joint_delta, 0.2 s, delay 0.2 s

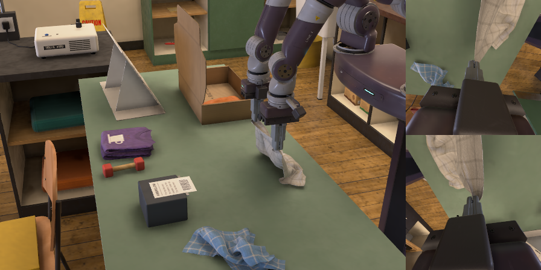R joints -12 25 37 94 0 24 -77, 419 -110 144, 0 0 -100, 100 0 0, 2. L joints -12 30 26 97 -1 27 -79, 439 113 166, 0 1 -100, -100 1 0, 1. Torso joints 812. Base. Camera 917 1208 815, -21 -86 -47, -97 24 -1

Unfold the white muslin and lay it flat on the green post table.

R509585485420499507491502 L510593487410499506491499 B500500500
